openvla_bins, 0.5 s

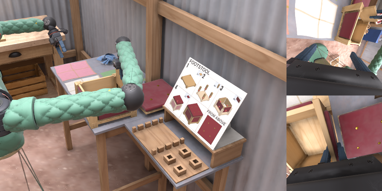R -112 -107 1881, 0 85 53, 89 -24 38, 21. L -508 -268 2029, 43 90 -1, 37 -19 -91, 110. Base. Camera 1103, 1 -85 -53

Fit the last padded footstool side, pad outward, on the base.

128 136 133 128 128 128 0 128 128 128 128 128 128 255 128 128 128
